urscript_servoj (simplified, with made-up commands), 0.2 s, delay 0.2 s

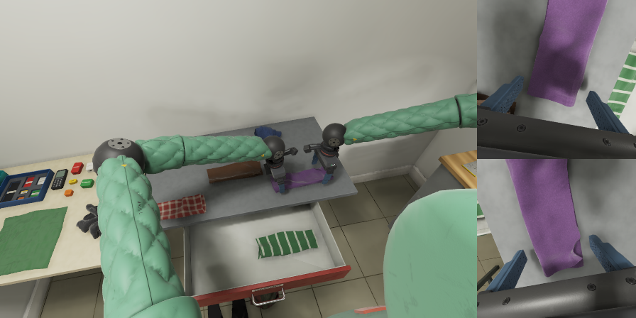R joints 90 56 -119 110 -98 58 -30, 682 -308 795, 0 10 -99, 100 -9 -1, 99. L joints 86 16 -113 96 -95 58 -13, 700 -124 796, -1 -14 -99, -100 9 0, 100. Torso joints 710. Base. Camera 145 148 1645, 64 -13 -75, -28 -96 -7
right: servoj([1.5685, 0.9838, -2.0698, 1.9233, -1.7078, 1.0161, -0.5166])
right: rq_move(25)
left: servoj([1.5096, 0.2727, -1.9770, 1.6810, -1.6598, 1.0159, -0.2307])
left: rq_move(23)
set_torso([0.710])
set_base([0.000, 0.000, 0.0000])

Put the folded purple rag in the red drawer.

right: servoj([1.5632, 0.9817, -2.0698, 1.9195, -1.7114, 1.0117, -0.5165])
left: servoj([1.5063, 0.2720, -1.9784, 1.6788, -1.6627, 1.0136, -0.2307])
set_base([0.000, 0.000, -0.0001])
